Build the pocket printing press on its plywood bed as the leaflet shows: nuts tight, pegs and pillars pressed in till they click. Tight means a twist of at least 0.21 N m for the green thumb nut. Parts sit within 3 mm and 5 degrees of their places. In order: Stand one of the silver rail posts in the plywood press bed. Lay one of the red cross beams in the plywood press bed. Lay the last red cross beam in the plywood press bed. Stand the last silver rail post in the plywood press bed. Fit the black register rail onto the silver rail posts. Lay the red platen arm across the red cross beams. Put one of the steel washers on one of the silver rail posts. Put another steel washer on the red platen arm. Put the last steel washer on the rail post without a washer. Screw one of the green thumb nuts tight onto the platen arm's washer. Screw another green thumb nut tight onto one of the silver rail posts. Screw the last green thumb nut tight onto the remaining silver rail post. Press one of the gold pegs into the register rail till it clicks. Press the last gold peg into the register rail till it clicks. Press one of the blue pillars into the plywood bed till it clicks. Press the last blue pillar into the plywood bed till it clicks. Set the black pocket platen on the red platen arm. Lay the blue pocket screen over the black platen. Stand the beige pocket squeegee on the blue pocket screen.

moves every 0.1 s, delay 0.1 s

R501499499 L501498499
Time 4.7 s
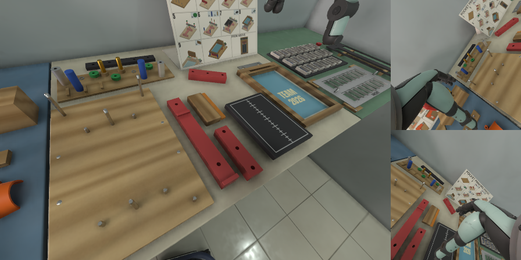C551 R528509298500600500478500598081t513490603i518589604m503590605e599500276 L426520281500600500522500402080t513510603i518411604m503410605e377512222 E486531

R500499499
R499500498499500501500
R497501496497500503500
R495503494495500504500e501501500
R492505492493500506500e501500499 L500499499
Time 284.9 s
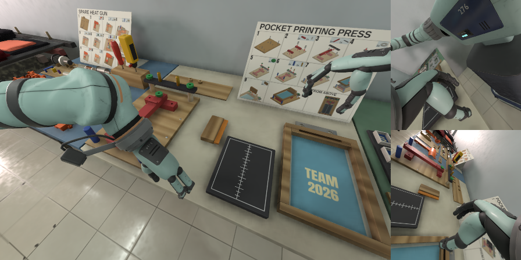C547 R568550315501600501447500585058t513504605i520574606m506575605e625524240 L485575282502600498410503543052t513493604i520428605m505428605e392534283 E504532

R485515481499482500500t500502500i500499500m500498500 L519505520501489500500
R485516481499482501500t500510499i500495499m500495499 L519504520501489500500
R485516480499482501500t500497500i500501500m500501500 L519504521501488500500
R485515480500482500500 L519504521501488500500
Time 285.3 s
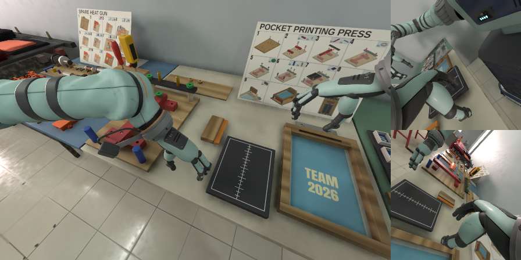C547 R561557307500600500426500567045t513512604i520569605m505570605e626526238 L493577291501600498404502528053t513493604i520428605m505428605e399535288 E504532

R485515480500482500500 L519504521501489500500
R485515480499482500500 L519504520501489500500
R485515481499482500500 L518505520501489500500
R485516481500482500500 L518505521501489500500e517498508
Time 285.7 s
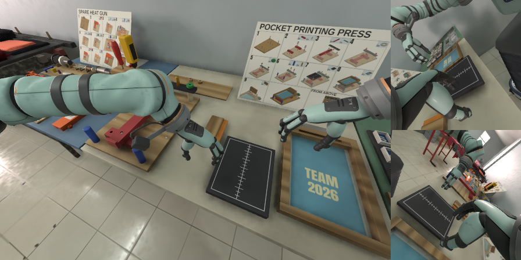C547 R555565298500600500410500544053t513507605i520572606m506572605e627528238 L502580301501600498401501511053t513493604i520428605m505428605e406536293 E504532

R484516480500482500500 L519504521501489500500
R484515480499482500500 L519504521501489500500
R485515481499482500500 L519504521501489500500
R485516481500482500500 L518504521501488500500
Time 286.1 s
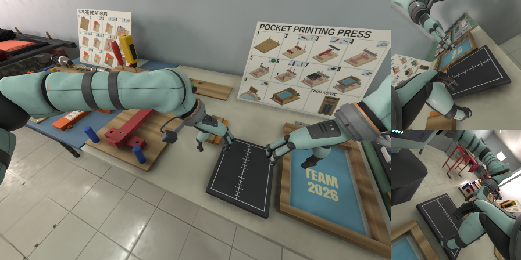C547 R548572290500600500402500518053t513507605i520572606m506572605e627531241 L511583310500600498400500495053t513493604i520428605m505428605e415535297 E504532

R485516480500483500500e497509514 L518504520502488500500
R485515480500483500500e495508515 L518504520502489500500
R485515481500482500500 L518504520501489499500
R484515481499482500500 L516504518501490499500
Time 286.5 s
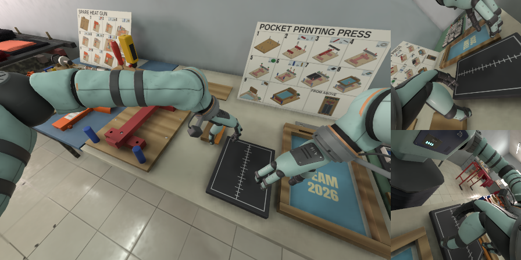C547 R542580282500600501400500491053t513507605i520572606m506572605e625535246 L519585320500600499402500478053t513493604i520428605m505428605e424534299 E504532

R485514482499483500500 L514502516501492500500
R488512484500486500500 L511502513501493500500
R491509488500490500500 L509502510501494500500
R494505493500494500500 L505501505
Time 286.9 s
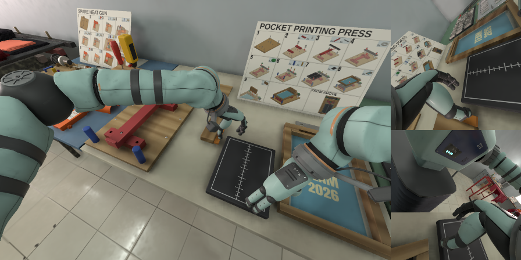C547 R536586275500600500405500468053t513507605i520572606m506572605e623540253 L525587326500600499406500466053t513493604i520428605m505428605e432535300 E504532

R497503497 L501501501
R499501499 L499501499
hold
hold
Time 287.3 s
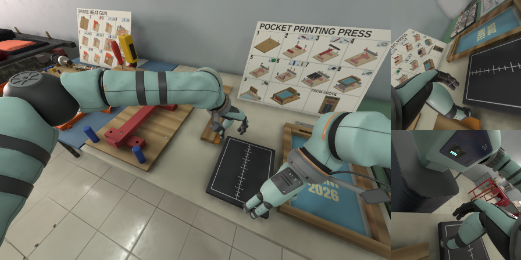C547 R535588274500600500407500464053t513507605i520572606m506572605e622542255 L526588327500600500406500465053t513493604i520428605m505428605e434536301 E504532

R499499499
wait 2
R499502497 L499502497
R499505495 L499506495
R499508496 L499509496
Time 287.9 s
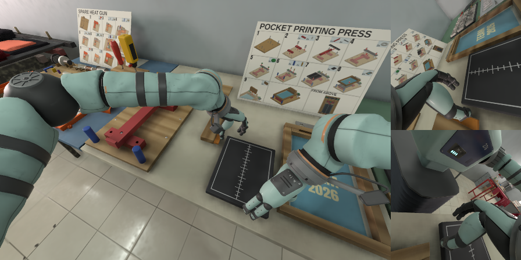C547 R535589273500600500407500464053t513507605i520572606m506572605e622543255 L526589327500600500406500465053t513493604i520428605m505428605e434536301 E504532

R499510498 L499510498
R499509499 L499509499
R499506499 L499505499
L499502498
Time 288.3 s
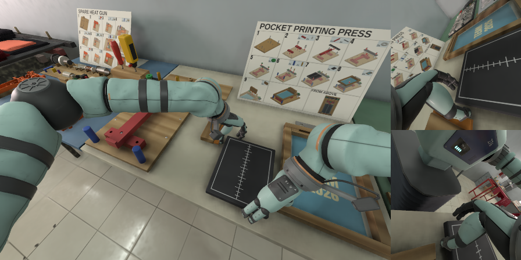C547 R535594273500600500407500465053t513507605i520572606m506572605e622545255 L526594326500600500406500465053t513493604i520428605m505428605e434538301 E504532

R499499499
L499498499
Rt500502500i500498500m500497500 Lt500496500i500502500m500503500
Rt500508500i500493500m500492500 Lt500491500i500508500m500508500
Rt500511500i500489500m500488500 Lt500487500i500511500m500512500
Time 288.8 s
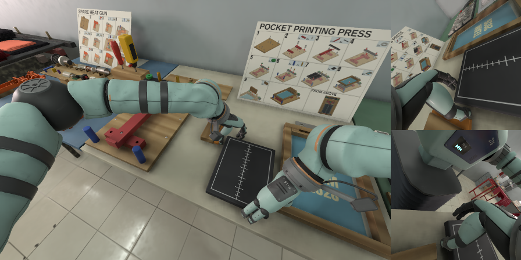C547 R535594273500600500407500464052t513507605i520572606m506572605e622546255 L526594326500600500406500465052t513493604i520428605m505428605e434539301 E504532

Rt500511500i500489500m499500500 Lt500488500i500512500m500512500
Rt499500500i500497500m500499500 Lt501499500i500501500m500500499
R499499500500501500500t499504499i500501499m499495498 Lt502495499i499503499m500498499
Rt499509498i500499499m500490498 Lt503489498i499506499m500500499
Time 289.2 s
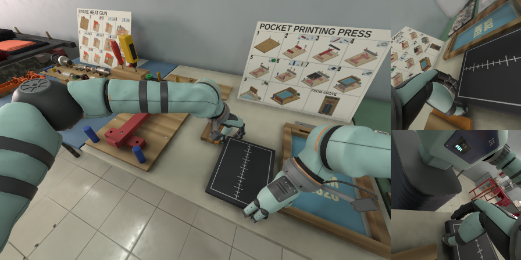C547 R535594273500600500407500464039t514514605i520561606m506569606e622546255 L526594327500600500406500465033t511484605i520436606m505441605e434539301 E504532

Rt500514497i500496499m499489497 Lt503486497i499507498m500504498
Lt503485497i500510498m500507499
R499496500t499514497i500494499m499486497 L500496498i500512498m500506499
R499493500 L500493498i500513498
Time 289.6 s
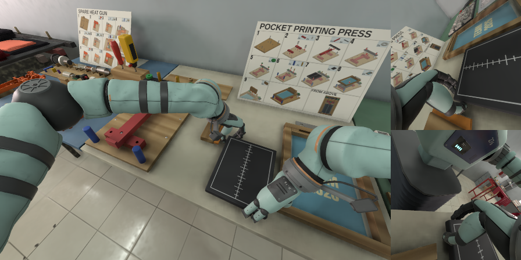C547 R535594272500600500406500465033t515517604i520559605m506568605e622546255 L526594327500600500406500465028t512480604i519435605m505442603e434539301 E504532

R499489500m499485497 L499489497i499514498m500503500
R499486500t497512498i499497500m499485497 L499486496t503489498i499514498
R499485500 L499485496m500502500
R499486500 L500485497t504488497i500514497
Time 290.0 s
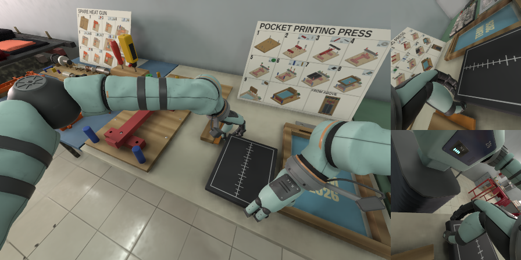C547 R535591272500600500406500465029t515519604i520555604m506566606e622544254 L526591327500600500406500465025t511479604i519436606m505446603e433537301 E504532

R499489501 L500489497
R499493501 L500493497
L499495497
R499497501
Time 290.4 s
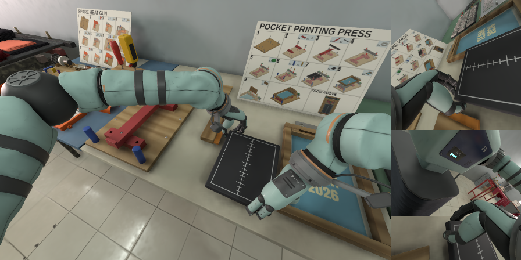C547 R535587272500600500406500465028t515519604i519555605m506565606e622542254 L526587327500600500406500465024t511479604i520437606m505447603e433535301 E504532

Rt496512497i500498499
R499497501
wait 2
R499486501 L500486497
R498474501 L499474497t505488497i499514497
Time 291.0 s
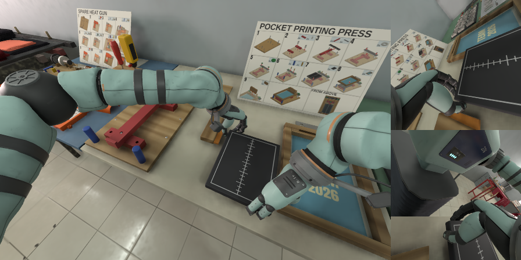C547 R535587272500600499406500465028t515519604i519554604m506565606e622542254 L526587327500600500406500465024t511478604i520437606m505447603e433535301 E504532

R494467503 L495467498
R488467506 L489466501e494484496
R474476513t495512497 L475475509e482490495
R462486521500500500500 L462486516
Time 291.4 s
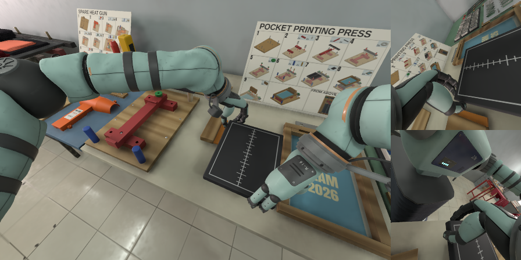C547 R534577273500600500406500465028t515520604i519554604m506565606e620536257 L525577327500600500406500465024t511478604i519437606m505447603e431529299 E504532

R455494525e462502544 L454494520499499500500
R452497525e459501540 L452497520t506488497m499501499
R453497523502500501500e458502535 L453497519
R454496522502500501500 L454497518
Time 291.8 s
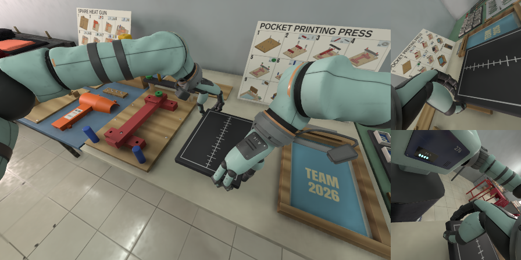C547 R515572282501600498407500464028t514520604i519555604m506565606e605536274 L506572337500600500407500464024t511478604i519437606m505447603e419530296 E504532

R454497523 L454497519500500500500
R454498524501500501500 L454498520
R454498525 L453498520
R454498524 L453498520
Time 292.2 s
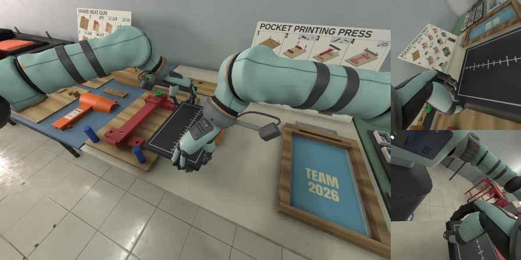C547 R495572292500600498407500463027t514520604i519555604m506565606e586537286 L486572347500600500407500463024t511478604i519437606m504447603e408533293 E504532

R454498524t494511497i500499500m499486496 L454498519t507488497
R455497524502500501500 L455498519500499500500
R455497524 L455498519e496503498
R455497524 L454498519
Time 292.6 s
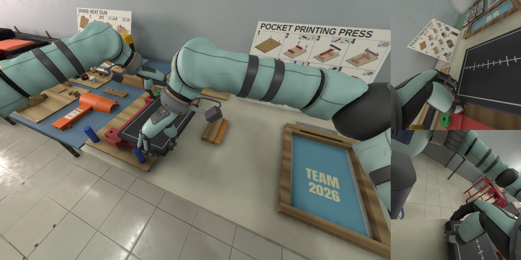C547 R476572303501600498407500462027t514520604i520555604m507565606e564538292 L466572357501600500407501463024t511478604i519437606m504447603e402537290 E504532

R455498524 L455497520500500501500
R458499523502500501500 L458499518
R470505517 L469505512
R483511510 L483510506
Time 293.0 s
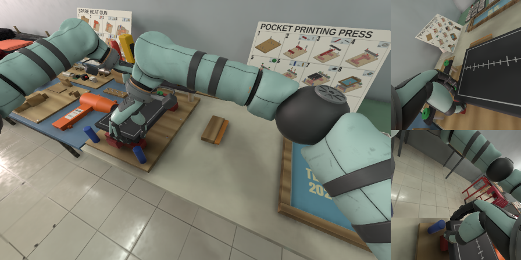C547 R458573312501600498408500462027t514520604i520555604m507565606e540538290 L448573366501600499407500462024t511478604i519437606m504447603e403538291 E504532

R494509505 L494508501
R500503502 L500503497
R502500501 L501500496t508488497
hold
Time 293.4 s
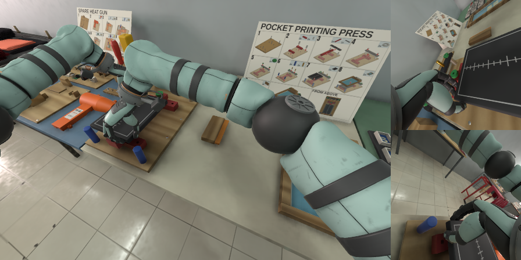C547 R451577315500600499408500462027t514520604i520555604m507564606e533541288 L441577369500600499407500462024t511478604i519437606m504447603e404541292 E504532

hold
hold
hold
R505499500500500500500 L504498495500499501500
R507500500500499501500e503500501 L505499494
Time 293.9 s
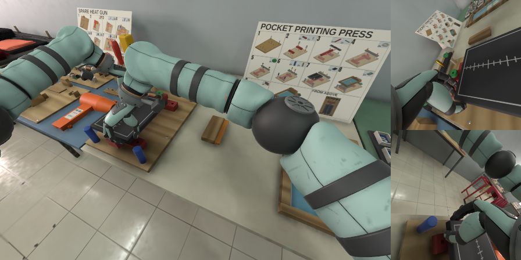C547 R451577315500600499408500462027t514520604i520555604m507564606e533541289 L441578370500600500407500462024t511478604i519437606m504447603e404541292 E504532

L504499495
hold
hold
hold
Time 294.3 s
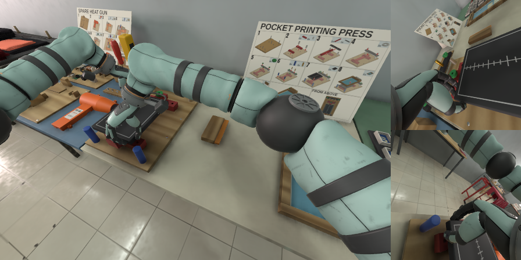C547 R452578315499600499408499460027t514520604i520555604m507564606e535541289 L441578369499600500408499461024t511478604i519437606m504447603e404541291 E504532

R502498500
L501498495500500501500
R502499501 L501499495
R502501501 L501500496
R502502501 L501502496t509488497
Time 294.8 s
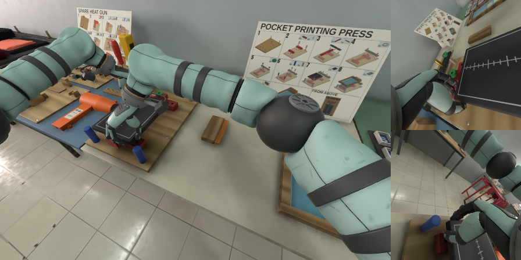C547 R452578315499600499408499460027t514520604i520555604m507564606e535541289 L441578369499600500408499461024t511478604i519437606m504447603e403541291 E504532

R502501501 L502502496500500500500
R502501501 L502501496
R502502501 L502501496
R502502501 L502502496
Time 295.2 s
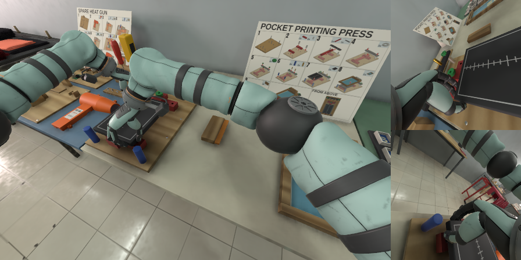C547 R452580315499600499408499460027t514520604i520555604m507564606e536542289 L441580369499600500408499461024t511479604i519437606m504447603e403542291 E504532

R501501501 L502502496
R501500501
hold
hold
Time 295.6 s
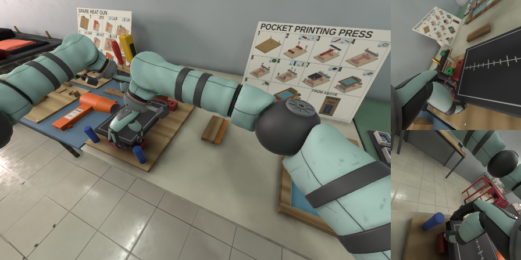C547 R452582315499600499408499461027t514520604i520555604m507564606e535543289 L441582369499600500408499461024t511479604i519437606m504447603e403543291 E504532

Rt495508498i500499500m498490497 Lt507491498i499511498
Rt498503499m499496499 L501498496t502497499i500504499
Rt500499500i500501500m500501500 Lt500501500i500499500m500499500
Rt500499500 Lt501501500i500499500m500498500
Rt499498500i500502500m500501500 Lt501502500i500499500m500498500
Rt499497500i500503500m500501500 Lt501502500i501498500m500497500
Rt498493500i500508500m499504499 Lt502507500i501495500m500492501
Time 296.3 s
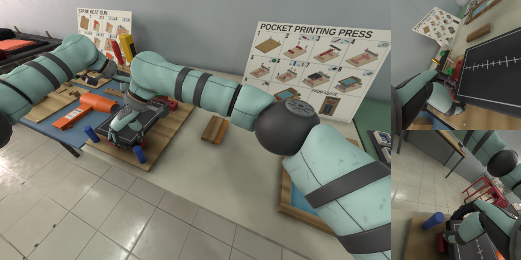C547 R452582315499600499408499461031t516518604i520557605m507567606e535543289 L441582369499600500408499461028t510481604i518434606m504445603e403543291 E504532

Rt498487500i500516500m498509499 Lt503514501i501489500m500485502
Rt498490500i500512501m498509499 Li501489499m501487502
Rm499505499 Lt501507500i501496499m501491501
Rt499499500m500498500 Lt500501500i500503500
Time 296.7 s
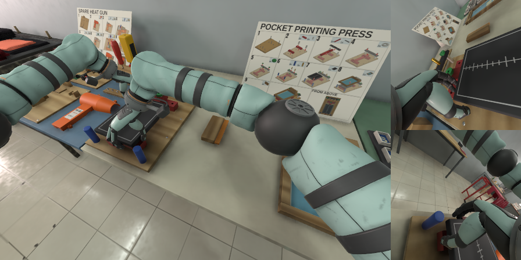C547 R452582316499600499408499461049t514509604i520569605m506574605e535543289 L441582369499600500408499461047t512490604i519426606m504434604e402543291 E504532

Rm500495500 Li500505500
R502497498 L501497498
R502489498 L501489498
R501480498 L501480498
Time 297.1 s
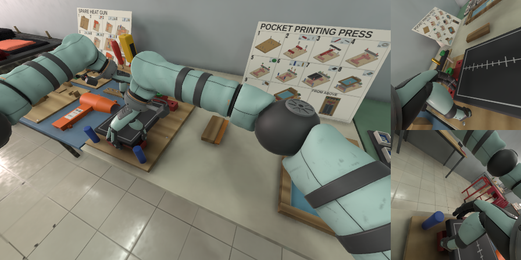C547 R452582316499600499408499461054t513506604i520572606m506573605e535543289 L441582369499600500408499461053t512493605i520427605m505429605e403543291 E504532

R501476498 L501476498
R501478498 L501478498
R501486498 L501487498
hold
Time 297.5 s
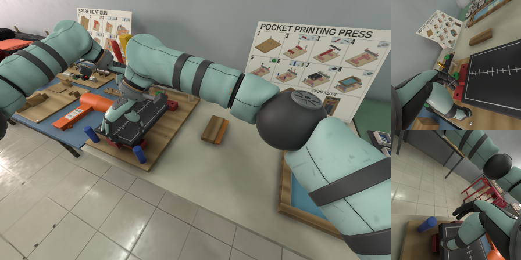C547 R452573316499600500408499461053t513507604i520572606m506572605e534539289 L441573369499600500408499461052t512493605i520428605m505428605e403539291 E504532

L501498499
hold
hold
hold
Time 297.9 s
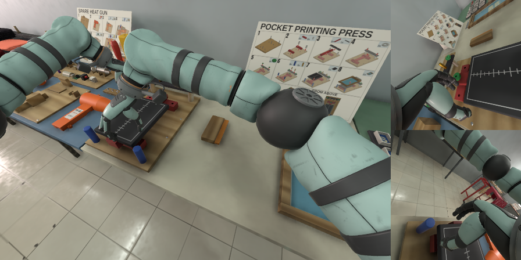C547 R452572315499600499408499461053t513507604i520572606m506572605e534538289 L441572369499600500408499461052t512493605i520428605m505428605e404539291 E504532

hold
R502499499 L502498498
R503499498 L503498497
hold
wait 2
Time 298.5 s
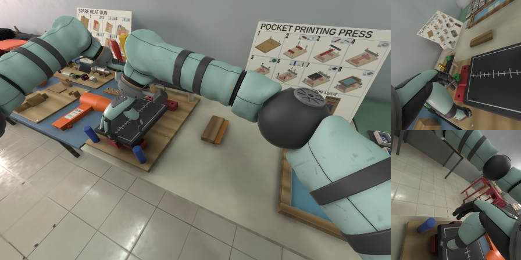C547 R453572315499600499408499461053t513507604i520572606m506572605e535538289 L442572368499600500408499461052t512493605i520428605m505428605e404538291 E504532

B498496498
B494484491
B489470483
B486460477
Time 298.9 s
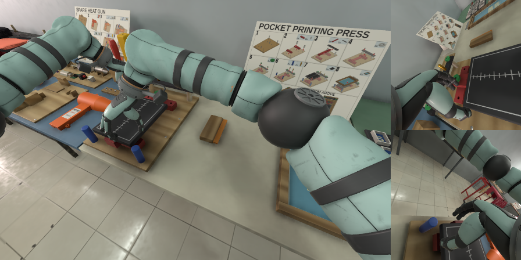C547 R453573315500600499408500461053t513507604i520572606m506572605e538538288 L443573368500600499408499461052t512493605i520428605m505428605e406538290 E504532

B485457476
B486463479
B490475486
R492501500 L491502500
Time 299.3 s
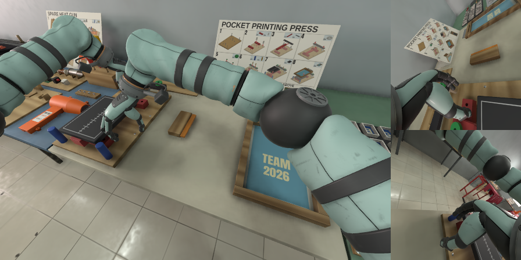C547 R452572315498600500408498461053t513507604i520572606m506572605e532538290 L441572368498600500408498461052t512493605i520428605m505428605e401538292 E504532

hold
hold
hold
hold
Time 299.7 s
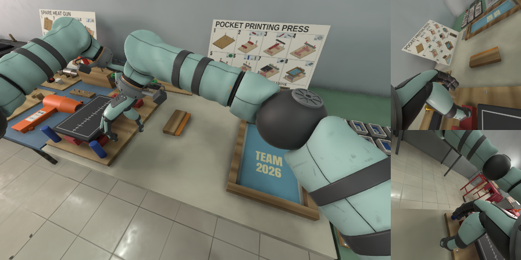C547 R453573315499600499408499461053t513507604i520572606m506572605e536538289 L442573369499600499408499461052t512493605i520428605m505428605e405539291 E504532

hold
hold
hold
hold
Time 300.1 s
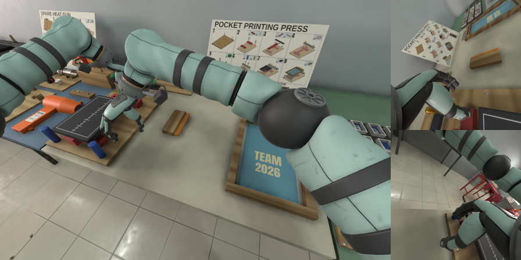C547 R453572315499600499408499461053t513507604i520572606m506572605e534538289 L441572368499600500408499461052t512493605i520428605m505428605e403539292 E504532

hold
R515500498500502500500t500504500i500497500m500496500 L512498493500502500500t500497500i500505500m500504500
R529501497500505500500t500510500i500491500m500491500 L522500488500505500500t500491500i500510500m500509500
R541503497500507500500t500511500i500489500m500489500 L531501485500507500500t500493500
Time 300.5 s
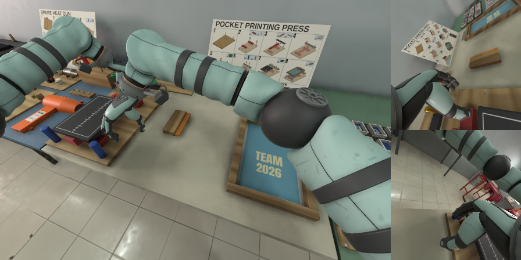C547 R455573315499600499408499462052t513507604i520571606m506571605e538538290 L444573368499600500408499462051t512493605i520429605m505429605e404539291 E504532

R549504497500508500500t500503500i500499500m500499500 L536501483500508500500i500502500m500502500
R552505496500508500500t501508499i500497499m500496499e557503501 L539502481500509500500t501500500i500501500m500501500
R552505496499508500500t500502500i500497500m500497500 L540502480500509500500t500496500i500504500m500504500
R553505496499509499500t500502500i500496500m500498500 L540502480500509499500
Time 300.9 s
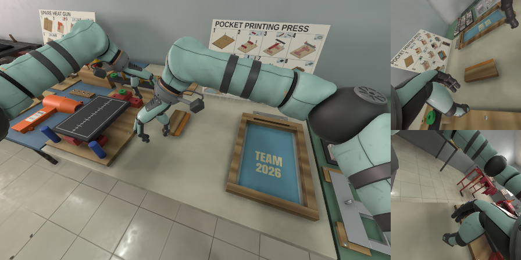C547 R471575315499600500404499472036t513515604i520564606m506564605e562540292 L456574362498600500404499471038t512486605i520436605m505436605e404540292 E504532

R553505497499509499500t500508498i499493499m500495499 L541502480500510499500i500501500m500501500
R553505497499509500500t500501500i500499500m500499500 L540502480500510500500t501490498i500504499m500504499e517501509
R553505497499508499500t500506499i500497499m500497499 L541502481500510500500t500498499i500501500m500501500e519500508
R553505497499508499500t500496501i500502500m500501501 L541502480500509499500t500493499i500504500m500504500
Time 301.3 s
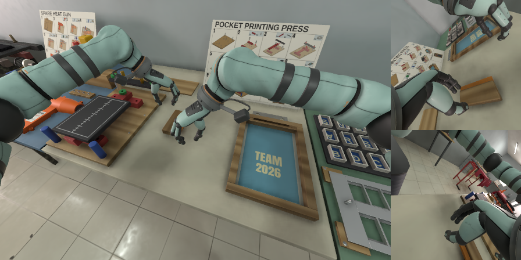C547 R497578313499600500401499487024t513522603i519558605m506559604e585541287 L475576353499600500401499487028t513481604i520440605m505440605e409540294 E504532

R552505497500509499500i500502500 L540502480500509499500t500503501i500499501m500499501
R552505497500509499500 L540502480499509499500t500503501
R552505497499509500500e537499470 L540502481500509500500
R552505497499509500500 L539503481500510500500i500499500m500499500
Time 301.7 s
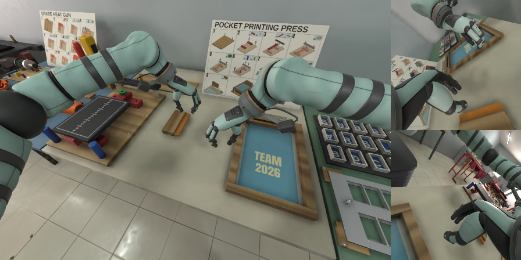C547 R519581312499600500400499500028t513519604i520560605m506560605e604542276 L493578345499600500400499501026t513479604i520441605m505441605e417542298 E504532

R552505497500508499500 L539502480500510499500
R552505497500508499500 L540502480500509499500
R551505497500509499500 L539502481500509499500
R551505497499509499500 L539503481500509500500e534502503
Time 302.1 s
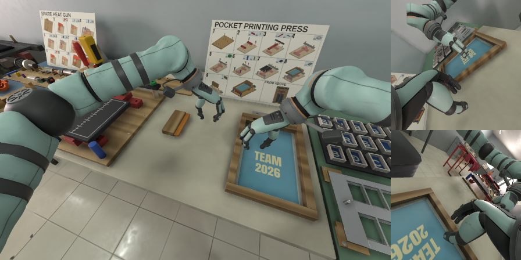C547 R542584311499600500401499513029t513519604i520560605m506560605e618541260 L511579336499600500401499516028t513481605i520440605m505440605e429543301 E504532

R551505498499509499500 L537505481500509500500e534502502
R550504498500509499500 L534507483500508499500e532506500
R548504497500508499500 L529509485500507499500
R539503497500507499500 L519513489501505499500
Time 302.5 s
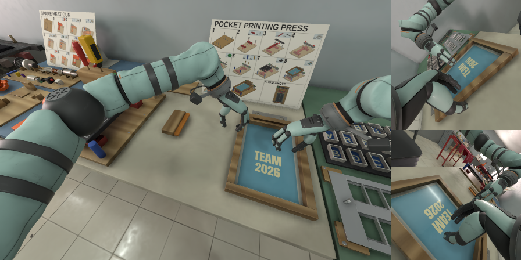C547 R565587311500600500404500527029t513519604i520560605m506560605e626539245 L527582329499600500404499529028t513481605i520440605m505440605e443544302 E504532

R528502498500505499500 L510517493501503499500
R514502499 L502513497
R503502499 L499506499500500500500
R499501499
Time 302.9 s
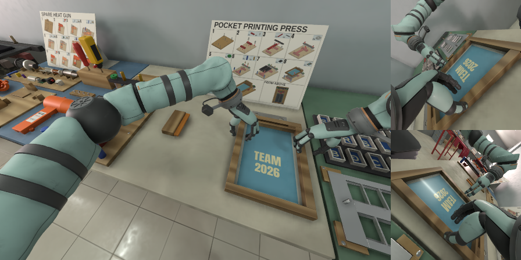C547 R578589310500600500406500534029t513519604i520560605m506560605e628537238 L533588326500600500406500534028t513481605i520440605m505440605e448549302 E504532

L499499499
hold
hold
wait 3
R497498500 L497499499
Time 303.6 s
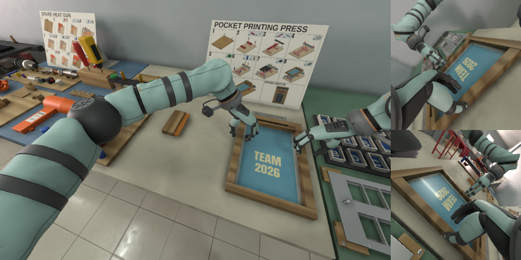C547 R578589310500600500406500534029t513519604i520560605m506560605e628537238 L533590326500600500406500534028t513481605i520440605m505440605e448549301 E504532

hold
L497498500
hold
L499498499
